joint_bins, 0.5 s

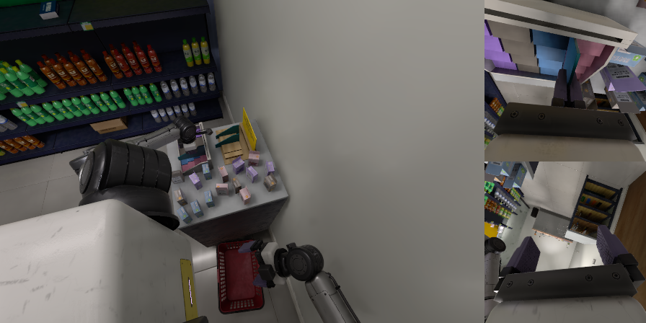R joints 58 12 -101 105 102 -68 64, 210 72 241, -71 19 -68, 18 -88 -44, 94. L joints -47 30 41 98 48 -78 -29, 80 615 115, -4 0 -100, 2 -100 0, 2. Torso joints 621. Base. Head 74 60. Camera 178 64 893, 13 48 -87, 96 -27 0

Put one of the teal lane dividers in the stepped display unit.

128 128 128 128 128 128 128 255 132 127 124 122 124 134 126 8 128 128 128 128 128 128
